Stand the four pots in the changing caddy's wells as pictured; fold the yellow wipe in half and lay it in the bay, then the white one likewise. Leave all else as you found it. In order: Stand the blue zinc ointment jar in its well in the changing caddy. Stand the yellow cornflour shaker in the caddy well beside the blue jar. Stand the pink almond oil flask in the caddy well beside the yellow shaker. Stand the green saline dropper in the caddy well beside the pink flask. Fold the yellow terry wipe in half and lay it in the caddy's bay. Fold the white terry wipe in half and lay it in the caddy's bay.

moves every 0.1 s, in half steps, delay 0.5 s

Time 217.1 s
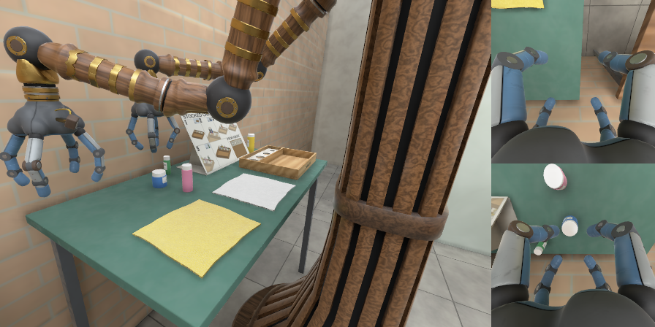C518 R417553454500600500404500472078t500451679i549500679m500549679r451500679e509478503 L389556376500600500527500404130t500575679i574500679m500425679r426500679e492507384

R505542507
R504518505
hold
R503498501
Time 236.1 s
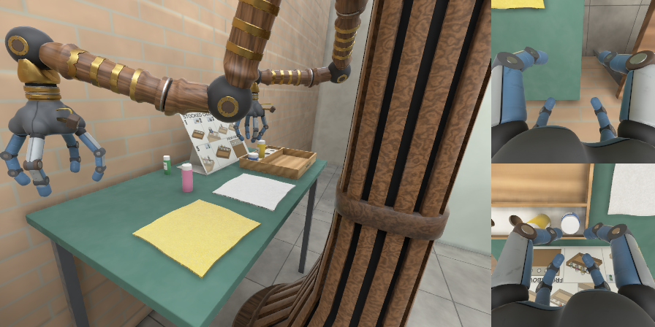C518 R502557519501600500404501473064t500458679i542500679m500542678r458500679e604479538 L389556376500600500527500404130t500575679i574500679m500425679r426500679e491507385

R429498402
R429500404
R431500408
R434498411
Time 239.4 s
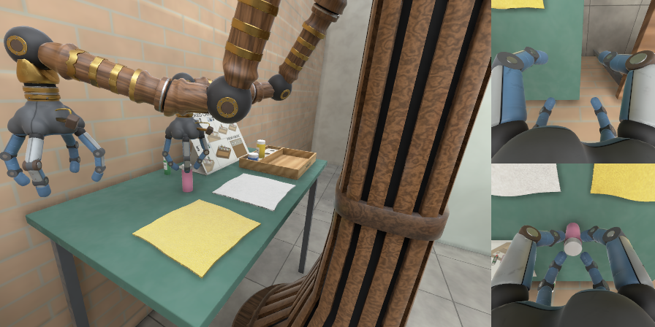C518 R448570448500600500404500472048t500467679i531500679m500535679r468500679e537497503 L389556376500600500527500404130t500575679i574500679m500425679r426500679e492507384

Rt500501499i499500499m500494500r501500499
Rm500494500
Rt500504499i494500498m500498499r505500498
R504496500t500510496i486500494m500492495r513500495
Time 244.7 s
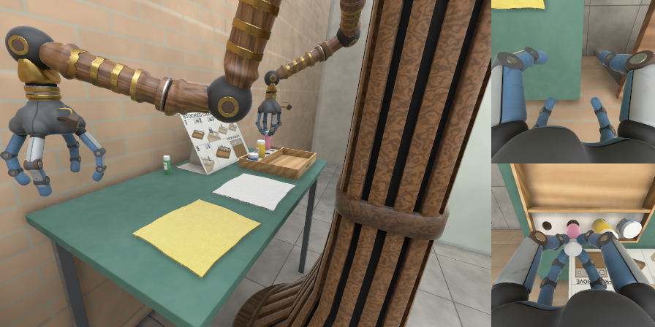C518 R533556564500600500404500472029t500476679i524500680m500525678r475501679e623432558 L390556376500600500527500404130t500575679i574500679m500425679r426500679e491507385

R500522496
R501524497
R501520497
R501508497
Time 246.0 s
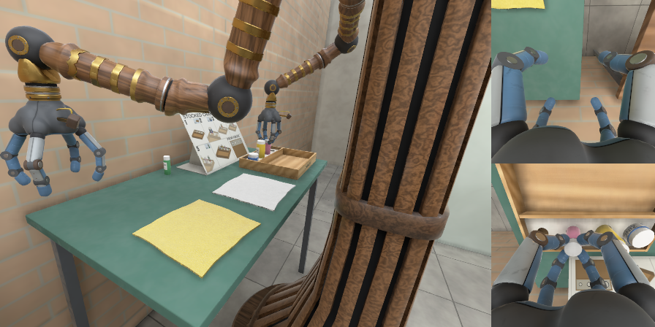C518 R534567563500600500404500472029t500476679i524500680m500525678r475501679e621439557 L390556376500600500527500404130t500575679i574500679m500425679r426500679e491507385

Rt500492499i509500499m500507500r493500499
Rt500489500i511500500m500511501r490499500
Rt500491500i509500500
Rm500505500
Rt500499500m500501500r498500500
hold
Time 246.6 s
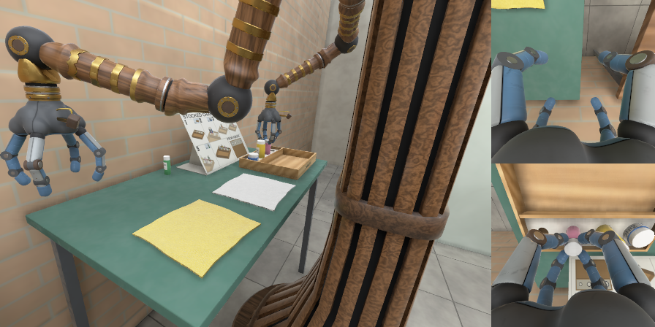C518 R534567563500600500404500472036t500473679i527500679m500528678r472501679e621439557 L390556376500600500527500404130t500575679i574500679m500425679r426500679e491507385

R501486497
R501458497
R501426497e507452512
R500398496e513434514
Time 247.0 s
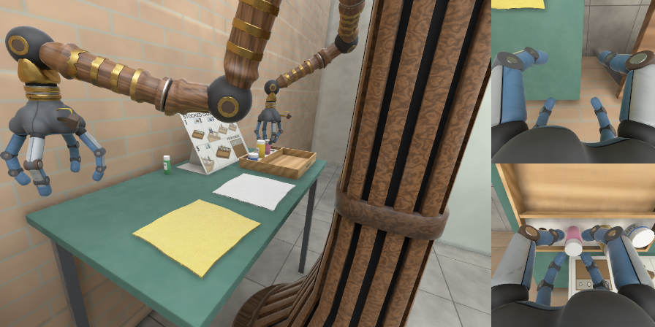C518 R534567563500600500404500472055t500463679i537500679m500538679r463500679e621439557 L390556376500600500527500404130t500575679i574500679m500425679r426500679e491507385

R498380496e515424513
R496376495e514420511
R484378488
R462388473
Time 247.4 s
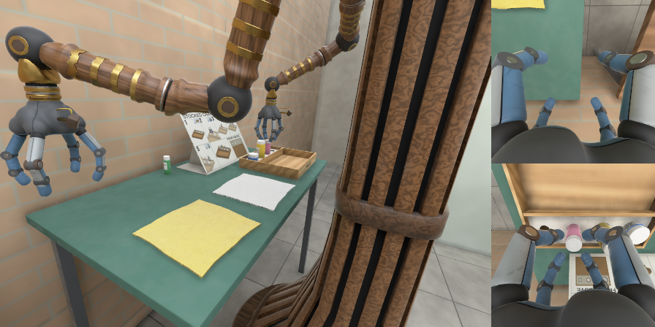C518 R534559563500600500404500472055t500463679i537500679m500538679r463500679e623433558 L390556376500600500527500404130t500575679i574500679m500425679r426500679e491507385

R438406459
R415434446
R400462437e400502535
R394484433e386516533
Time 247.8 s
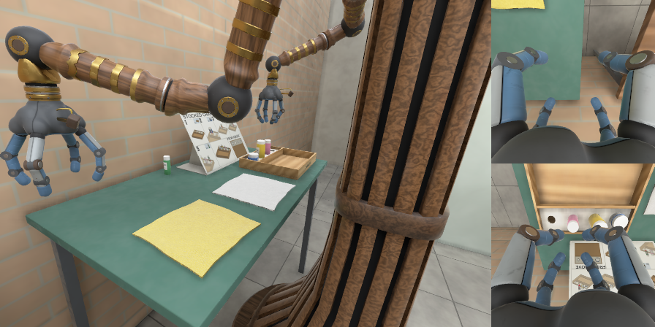C518 R532532563499600501404500472055t500463679i537500679m500538679r463500679e627416560 L390556376500600500527500404130t500575679i574500679m500425679r426500679e491507385

R393496431e381526526
R395498430e377526519
R395498430
R395498430
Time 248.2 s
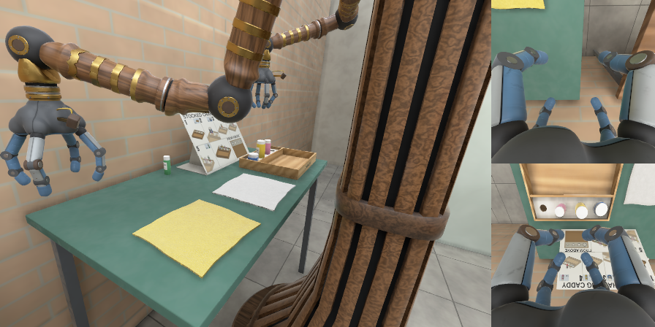C518 R515517552500600500404500472055t500463679i537500679m500538679r463500679e612411566 L390556376500600499527500404130t500575679i574500679m500425679r426500679e491507385

R395498430
R396498432e372522487
R396498432e374512481
R395498430
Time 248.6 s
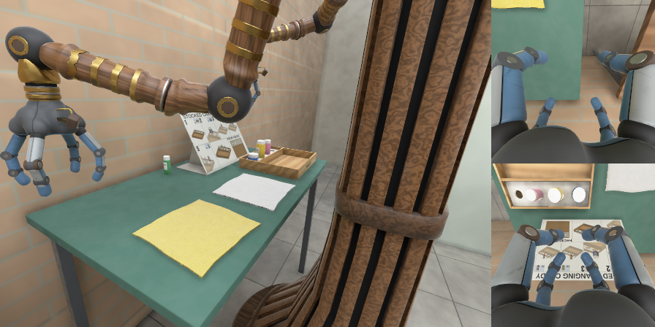C518 R489517536500600500404500472055t500463679i537500679m500538679r463500679e586417570 L390556376500600499527500404130t500575679i574500679m500425679r426500679e491507385

R395498430
R396498432e380516457
R396498432e385508452
R397498434501500502500e388510444
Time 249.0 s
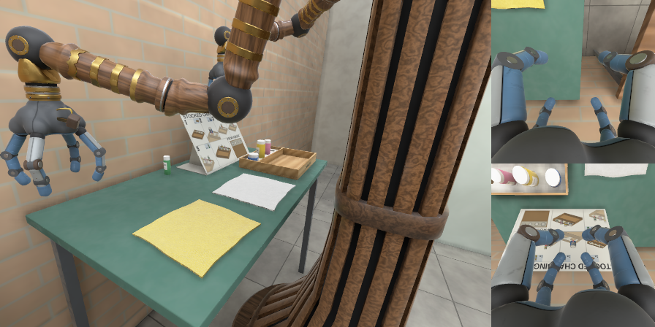C518 R465517521501600500404500472055t500463679i537500679m500538679r463500679e558421568 L390556376500600499527500404130t500575679i574500679m500425679r426500679e492507384

R397504434e394514438
R399520435e400520431
R409544442e411530428
R427574453e430542430
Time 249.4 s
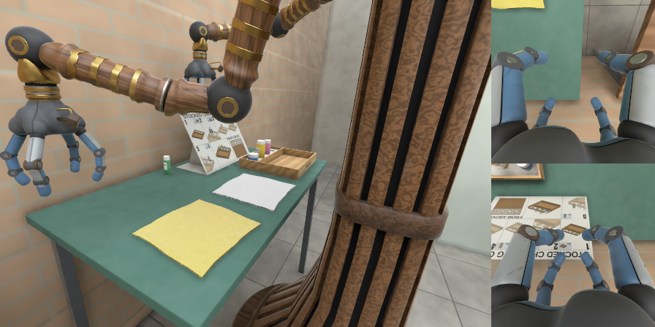C518 R441517506501600500404501472055t500463679i537500679m500538679r463500679e532424559 L390556376500600500527500404130t500575679i574500679m500425679r426500679e492507384

R451598469
R476614484
R494620496e488566457
R503622501e493562459
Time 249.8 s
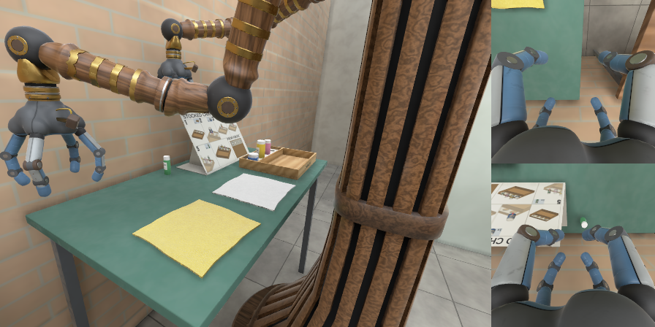C518 R420524492501600500404501472055t500463679i537500679m500538679r463500679e510428544 L389556376500600500527500404130t500575679i574500679m500425679r426500679e492507384

R503608503e496558460
R506582504e499546468
R506552504e499530478
R504522505
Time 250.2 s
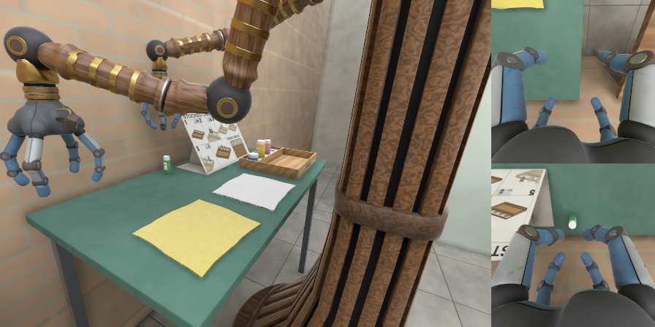C518 R414550489501600500404501472055t500463679i537500679m500538679r463500679e503441531 L389556376500600500527500404130t500575679i574500679m500425679r426500679e492507384

hold
hold
hold
hold
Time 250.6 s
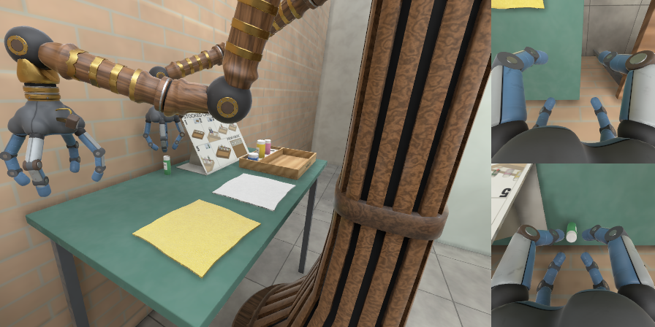C518 R414566489501600500404501472055t500463679i537500679m500538679r463500679e502451525 L389556376500600500527500404130t500575679i574500679m500425679r426500679e492507384

hold
R503498501
hold
hold
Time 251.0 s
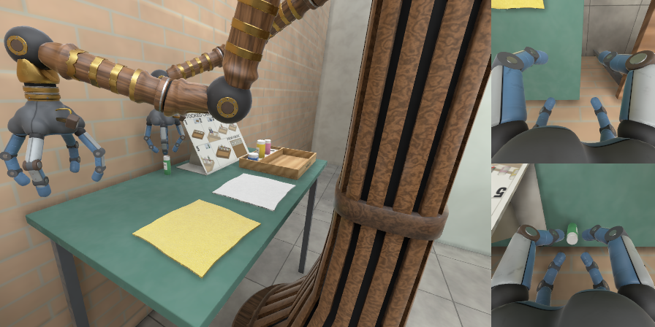C518 R414566489500600500404500472055t500463679i537500679m500538679r463500679e502451525 L389556376500600500527500404130t500575679i574500679m500425679r426500679e492507384

R505518502t500503500i497500500m500497500r503500500
R505538502t500505500i494500500m500494500r506500500
R504544500t500505500
R502534499t500505500i494500500m500494500r506500500
R502518499t500505500i494500500m500494500r506500500
Rt500505500i494500500m500494500r506500500
Rt500505500i493500500m500494500r506500500
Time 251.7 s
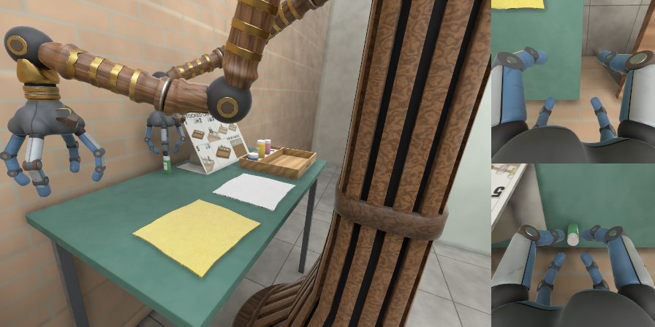C518 R415571490500600500404500472048t500466679i534500679m500534679r466500679e503453523 L389556376500600500527500404130t500575679i574500679m500425679r426500679e492507384

Rt500505500i493500500m500494500r506500500
Rt500505499i493500499m500494499r506500499
Rt500505500i493500499m500494499r506500499
Rt500505500i493500499m500494499r506500499
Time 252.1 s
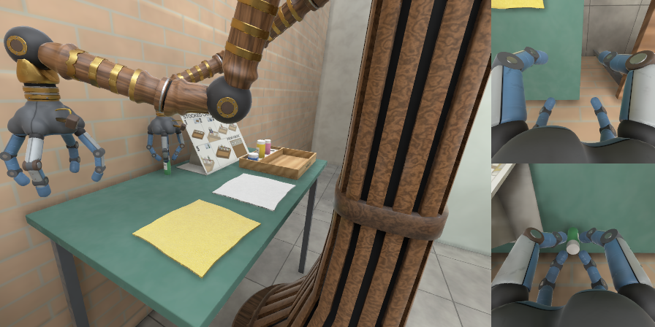C518 R415575490500600500404500472036t500472679i527500680m500528679r473500679e502456521 L389556376500600500527500404130t500575679i574500679m500425679r426500679e492507384

Rt500504500i499500499m499500500r501500500
Rt500502498i494500496m500495497r506500497
Rt500507495i486500492m500487493r514500492
Rt500512492i478499488m500479488r521500488
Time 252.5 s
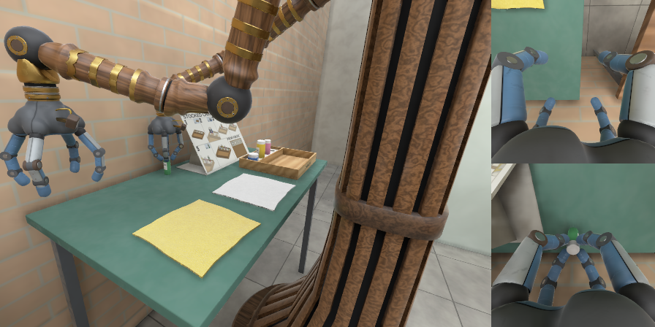C518 R415575490500600500404500472025t500478679i521500680m500522679r478500679e502456521 L389556376500600500527500404130t500575679i574500679m500425679r426500679e492507384

Rt500513493i478500488r521501488
R503492501r521501488
R503470501
R502442499e496470521
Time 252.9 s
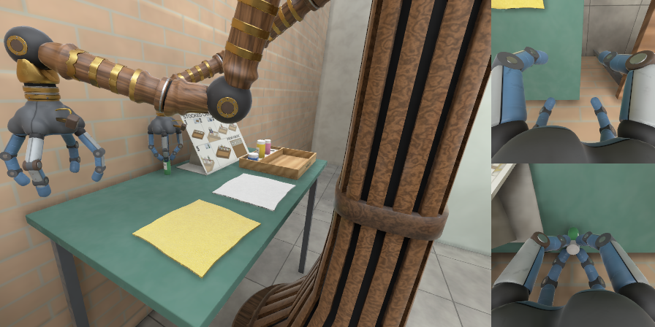C518 R415575490500600500404500472022t500479678i520500679m500521679r479500679e502456521 L389556376500600500527500404130t500575679i574500679m500425679r426500679e492507384

R502414499e497454532
R503394501e498448536
R503386501e500444535
R504386498e500444530
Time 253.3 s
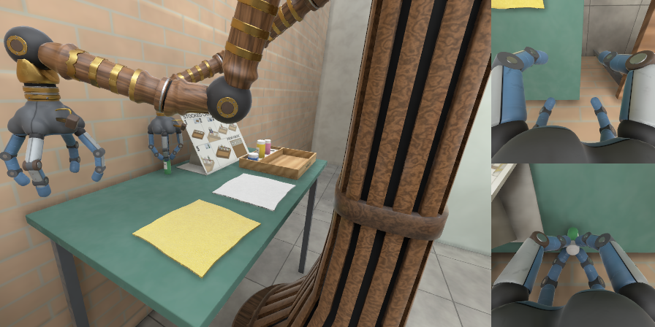C518 R415573490500600500404500472020t500480678i519500679m500520678r479500679e503455522 L389556376500600500527500404130t500575679i574500679m500425679r426500679e492507384

R512386501e506446533
R527390506e515444539
R549404511
R572420519
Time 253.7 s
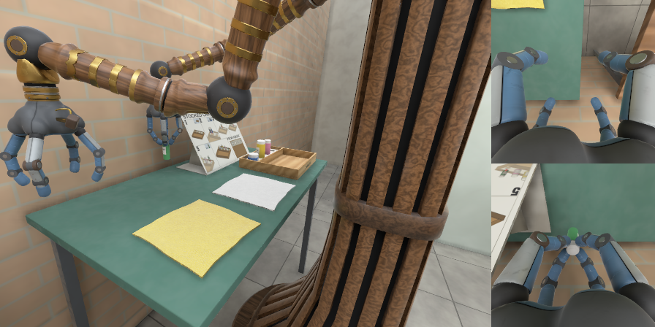C518 R415551490499600500404499472020t500480678i519500679m500520678r479500679e504444531 L389556376500600500527500404130t500575679i574500679m500425679r426500679e492507384

R594448524m502480489r521502488
R605474530e575484556
R611492534e582490553
R608498538e587494549
